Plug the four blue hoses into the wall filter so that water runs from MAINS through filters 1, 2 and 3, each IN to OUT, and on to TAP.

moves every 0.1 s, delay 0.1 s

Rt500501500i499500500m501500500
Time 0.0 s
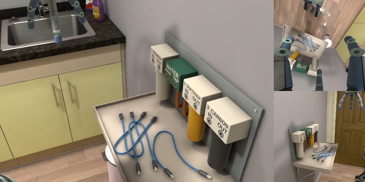C536 R443565423500600501472499596142t500418647i571541647m429541647e408512344

R502506502t500512500i490494500m510494500
R506515505
R510526509t500510499i491495499m509495499
R514535513501500500500t500507499i491495499m509495499
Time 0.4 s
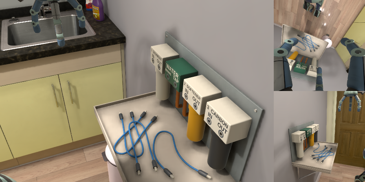C536 R445572425500600501472499596124t500430647i560535647m440535647e409512346

R517541515502500500500t500506500i490495500m510495500
R518546515503500501500t500506500i490494500m510494500
R518546515504500501500t500506500i489494500m511494500
R518547516505500500500t500507500i490494500m510494500
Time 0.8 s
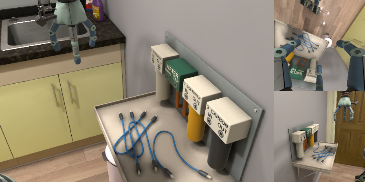C536 R452589432498600504472496596104t500437647i550529647m450529647e412513352

R518547516505501501500t500508500i490494500m510494500
R518547515506501501500t500508500i490494500m510494500
R518546515506501501500t500509500i490494500m510494500
R518548515507501501500t500509500i490494500m510494500
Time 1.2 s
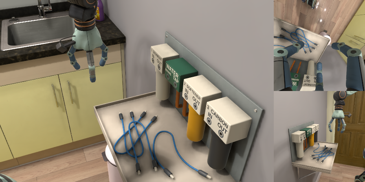C536 R460609439496599511474488596079t500446646i538522647m462522647e418515362

R518547515507500501500t500511500i490494500m510494500
R518547514507500501500t500512500i490494500m510494500
R518547514508501501500t500512500i490494500m510494500
R518548514508501501500t500512500i495497500m505497500
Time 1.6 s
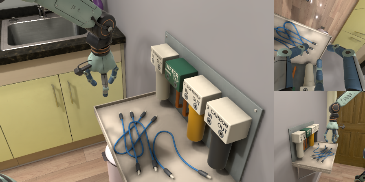C536 R469633447494597522475477594048t500462647i525515647m475515647e431523375

R517547513509501501500t500512500i496498500m504498500
R516547513510501502500t500501500i498499499m502499499
R514541510509501502500t500506498i489493496m511493496
R513536508507501501500t500505500i499499500m501499500
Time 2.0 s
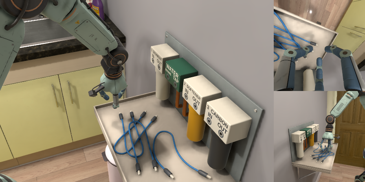C536 R476653453491593535477464591035t500470646i520512646m480512646e442533384

R510528506505500500500t500510497i491495496m509495496
R506521504t500516494i483491491m517491491
R503512502t500500501i504502502m496502502
R501505501t500495503
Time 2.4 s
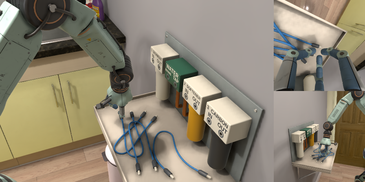C536 R479662455490592538477460589008t500484642i508505641m492505641e448538388

Ri513507506m487507506
hold
Rt500500501i499500500m501500500
Rt500511500i498499500m502499500
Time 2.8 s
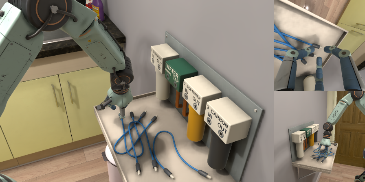C536 R479663455491592539477460589031t500476646i520511647m480511647e448539388

Rt500519492
Rt500524486
Rt500523484
Rt500519483
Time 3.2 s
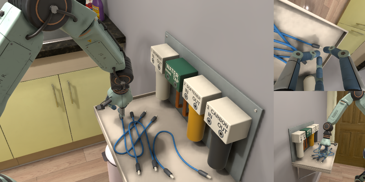C536 R479663455491592539477460589013t500501634i518510647m482510647e448539388

Rt500516486
Rt500513487
Rt500512489
Rt500511483
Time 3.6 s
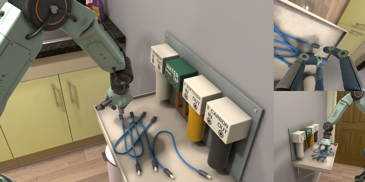C536 R479663455491592539477460589025t500519619i518510647m482510647e448539388

Rt500507489
Rt500503494
Rt500500496
hold
R501504499t500500497
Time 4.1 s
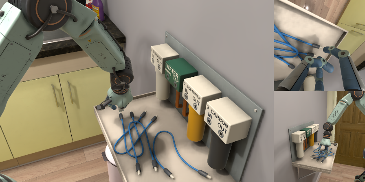C536 R479663455491592539477460589030t500527605i518510647m482510647e448539388

R503511497500501501500t500500496
R504517497t500500496
R503520498t500500496
R502518498t500500498
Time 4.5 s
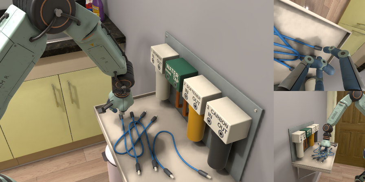C536 R480668454490592539479460589030t500527600i518510647m482510647e451543390

R501514499
R500508500t500500501
R500503500
Rt500501502
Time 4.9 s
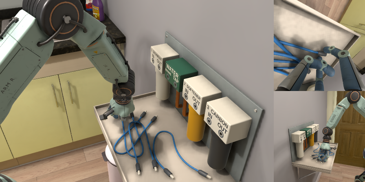C536 R480673454490592539479460589030t500527599i518510647m482510647e453545392

Rt500501502
Rt500501502i498499500m502499500
Rt500500502i494496501m506496501
Rt500500501
Ri493496500m507496500
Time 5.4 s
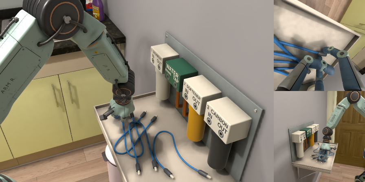C536 R480674454490592539479460589025t500528602i515508648m485508648e453545392

Ri493497499m507496499
Ri490496498m509496498
Ri489496497m510495497
Ri487495495m513495495
Ri485495493m515494493
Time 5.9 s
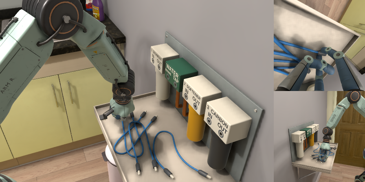C536 R480673454490592539479460589021t500528602i512506649m487506649e453545391

Rm516495493
Ri484496492m516496492
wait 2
R500500500
R500491500
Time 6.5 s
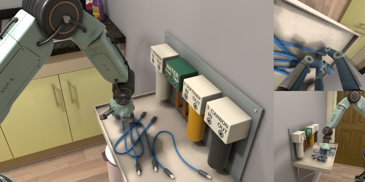C536 R480673454490592539479460589021t500528602i512506649m487506649e453545391

R501480501500501500500
R502468505499505500500
R503461509498509501500
R503464510497513501500
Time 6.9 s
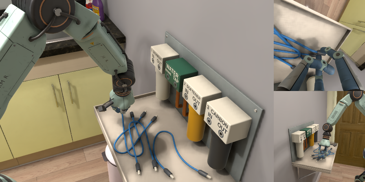C536 R481663455492592538483461590021t500528602i512505648m487505648e450540389

R503472510496517500500
R504476510496519500500
R504477511497519500500
R505477512498519500500
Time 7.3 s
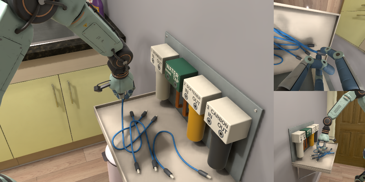C536 R483650459501594534507466594021t500528602i512505648m487505648e443534387

R505478513498519500500
R505478514498520500500
R506478516499520499500
R506479516500519499500
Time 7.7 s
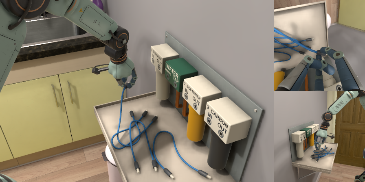C536 R485640465510595530533468589021t500528602i512505648m487505648e438532387

R506480515500520499500
R506482514500520499500
R506484514500519498500
R507485514501519498500
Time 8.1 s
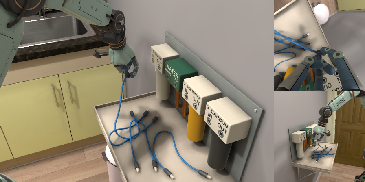C536 R488632471520595525557468575021t500528602i512505648m487505648e436532389

R507487513502519498500
R507489511502519497500
R507490510502519497500
R508491511503519497500
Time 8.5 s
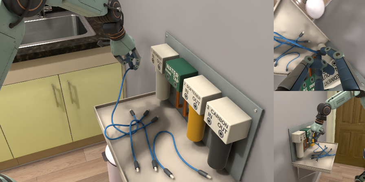C536 R491626476530593520575464555021t500528602i512505648m487505648e434533393

R510494511503518497500
R512497510502513498500
R513500509501507499500
R509501505
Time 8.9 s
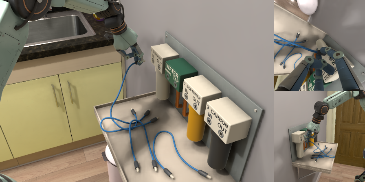C536 R496624481537592515584460536020t500528602i512505648m487505648e435537398

hold
R500499500
hold
hold
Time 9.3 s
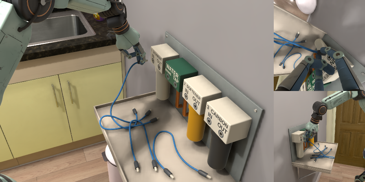C536 R497624482537592515585460535021t500528602i512505648m487505648e436539399

hold
hold
hold
hold
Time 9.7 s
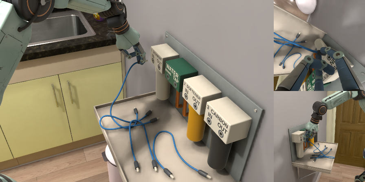C536 R497624482537592515585460535021t500528602i512505648m487505648e436539399

hold
hold
R505500497
R510499495
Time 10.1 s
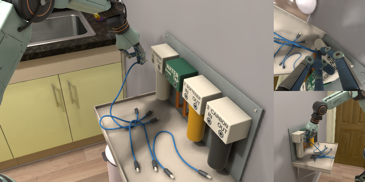C536 R498624481537592515585460535021t500528602i512505648m487505648e436539399

R511499496
R510499498500501500500
R506500500
R503500501
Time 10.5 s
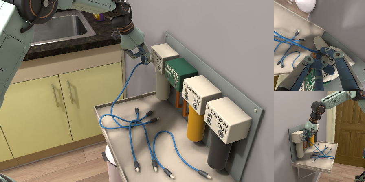C536 R502623480537592515585460534021t500528602i512505648m487505648e438539399

R502500501
R502500501
R502500501
hold
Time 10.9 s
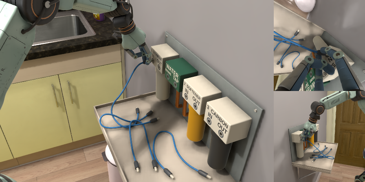C536 R503623481537592515585460534020t500528602i512505648m487505648e438540399

hold
R503500501
R506500502
R508500503
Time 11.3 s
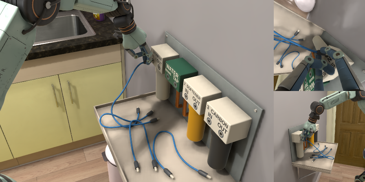C536 R504623481537592515585460534020t500528602i512504648m487504648e439541400

R508500503
R506500502
R504500501
hold
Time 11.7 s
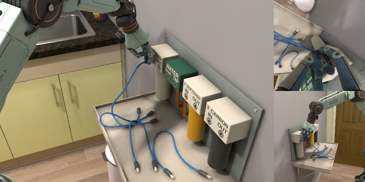C536 R506623482537592515585460534019t500528602i512501647m487501647e440542401

hold
hold
hold
hold
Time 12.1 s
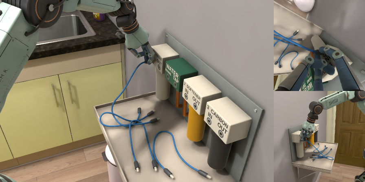C536 R506623482537592515585460534019t500528602i512501647m487501647e440542401

Rt500500498i506504500m494504500
hold
Rt500500499i506504500m494504500
R501501500t500500501i506504500m493505500
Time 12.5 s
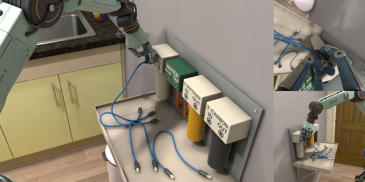C536 R506623482537592515585460534025t500528600i516503647m483503647e440542401

Rt500500502i503505500m498505500
Ri501505500
Ri499504500m502503500
hold
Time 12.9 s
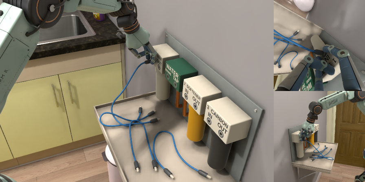C536 R506623482537592515585460534031t500529602i519509647m481508647e440543401

hold
Rm501501500
hold
hold
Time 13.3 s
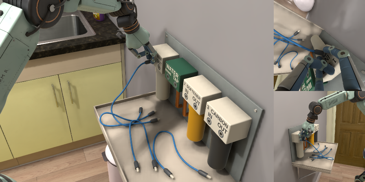C536 R506623482537592515585460534031t500528603i518510647m482510647e440543401

hold
R494503497502500495500
R488505495504499491500
R485505494504499490500
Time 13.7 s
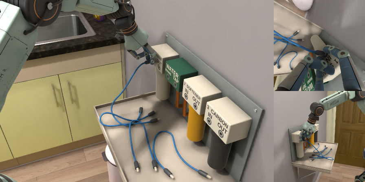C536 R504625481543588518582453533031t500529602i518510647m482510647e437539398

R486505495503499491500
R492503498502499495500
hold
hold
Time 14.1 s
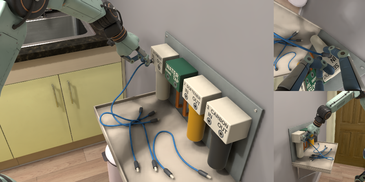C536 R501626480550584521577445532031t500528602i518510647m482510647e434536396

Ri493496500m506496501
Ri488494495m511493495
Ri488494495m512493494
Ri488493494m513493493
Ri489494494m512494493
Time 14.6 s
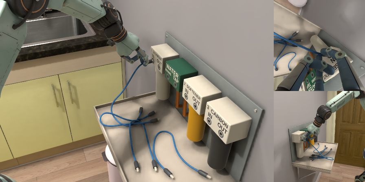C536 R501626480550584521577445532018t500528602i510505644m490505645e434536396

Ri488494493m513494492
Ri489496494m512496493
R499500499i490497494
Rt500499498i490497495
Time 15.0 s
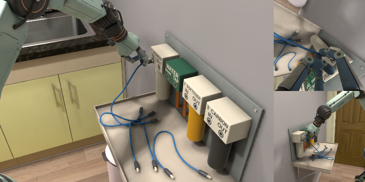C536 R501626480550584521577445532016t500528603i508503644m491503644e434536396

Rt500499497
hold
hold
R502499502
R506498504
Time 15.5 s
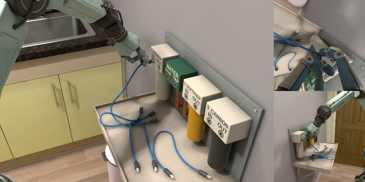C536 R501626480550584521577445532015t500527599i508503644m491503644e434536397

R508498505
R509499504t500501502
R511500504i491503497m511502495
R512500505m511504496
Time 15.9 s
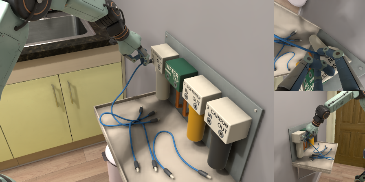C536 R503625481550584521577446532016t500528601i508496641m490496642e436538398

R513500505t500499498i492507499m510507498
R514500505i493510501m509509500
R513501504i490508499m512507497
hold
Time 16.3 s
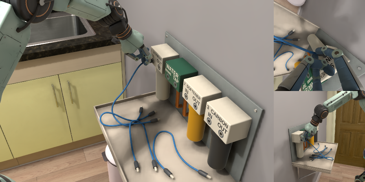C536 R506624482550584521577446532018t500528600i508492640m490493640e437539399

hold
Rt500501501
hold
R504502502t500501502
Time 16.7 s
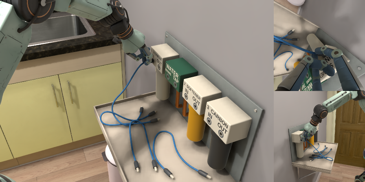C536 R506624482550584521577446533020t500527599i508491639m490491639e437539399

R499503500t500500502
R495503498
R492503497
R494502498
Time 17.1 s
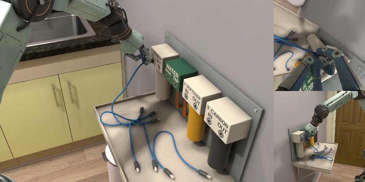C536 R504625481550584521577445532015t500528602i508497642m490498642e436537397

R497501499t500500497m513500493
Ri489498494m514497492
Rt500500499
Ri503502501m501501499
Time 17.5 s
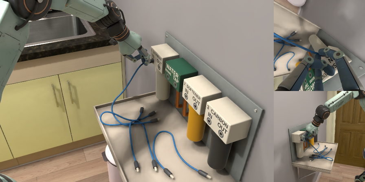C536 R503625481550584521577445532015t500528599i508501643m490501643e435537397

Ri506504499m494504499
Rt500500501
Rt500500502i506503499m494503499
Rt500500501i509506502m492506501
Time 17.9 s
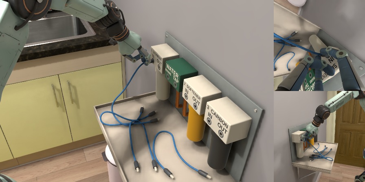C536 R503625481550584521577445532023t500528601i513505642m485505642e435537397

Rt500500498i506505504m495505503
Rm499504503
Ri500502502
Ri499501501m502501502
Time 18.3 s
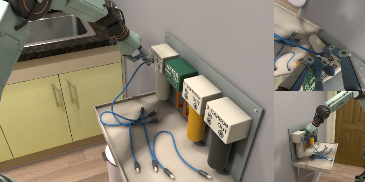C536 R503625481550584521577445532031t500528599i519510646m481510645e435537397

hold
Rt500500501
hold
Rt500500502
Rt500500502
R497494497t500500502
R493487492
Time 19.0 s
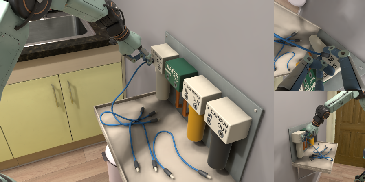C536 R503625481550584521577445532031t500528601i518510646m482510647e435537397

R495484479499500503500
R501486466497499506500
R510496458497499507500
R517507455497499507500
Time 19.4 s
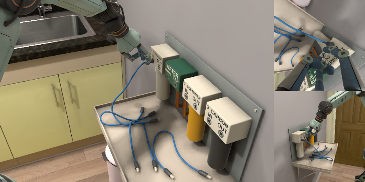C536 R502619470546587520580450534031t500528602i518510646m482510647e433531390

R518521461497499507500
R515534469497499506500
R512543477497499505500
R508547484497500505500
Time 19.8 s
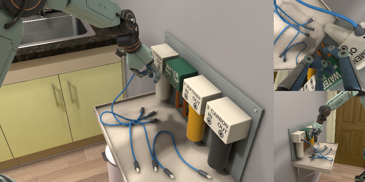C536 R509631454537591517583460538031t500528602i518510646m482510647e438530384

R505549489498500503500
R502548493499500502500
R501542496
R501534498
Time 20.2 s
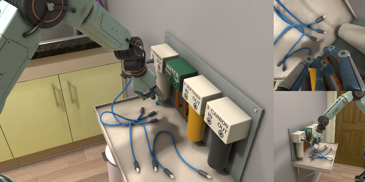C536 R511652449532594514585465539031t500528602i518510646m482510647e446538389

R500527499
R499519500
R499511500
R500504500
